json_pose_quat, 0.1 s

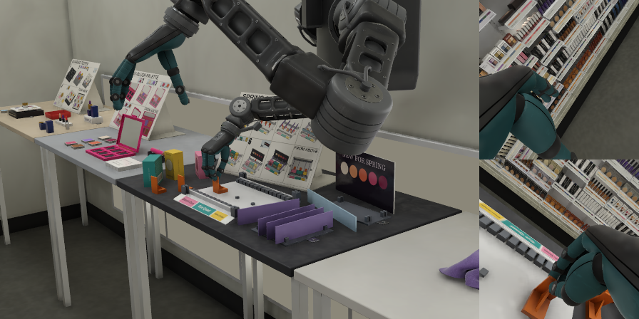R 322 -452 70, 9 4 -100, 84 53 9, 0, tips 16 41 123, 23 55 125, 7 54 125, -10 43 56. L 460 301 433, 0 0 -100, -100 0 0, 96, tips 15 12 123, 21 -106 124, 4 -106 125, -12 -107 122. Base. Camera 398 1477 617, -8 -97 -25, -100 9 -4
{"right": {"position": [0.322, -0.452, 0.070], "rotation": [0.028, 0.482, 0.875, 0.037], "gripper": 0.000, "thumb": [0.016, 0.041, 0.123], "index": [0.023, 0.055, 0.125], "middle": [0.007, 0.054, 0.125], "ring": [-0.010, 0.043, 0.056]}, "left": {"position": [0.460, 0.301, 0.433], "rotation": [0.000, -0.707, 0.707, 0.000], "gripper": 0.096, "thumb": [0.015, 0.012, 0.123], "index": [0.021, -0.106, 0.124], "middle": [0.004, -0.106, 0.125], "ring": [-0.012, -0.107, 0.122]}, "base": [0.000, 0.000, 0.000]}

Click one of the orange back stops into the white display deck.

{"right": {"position": [0.321, -0.452, 0.070], "thumb": [0.016, 0.039, 0.123], "index": [0.023, 0.057, 0.125], "middle": [0.007, 0.056, 0.125]}}
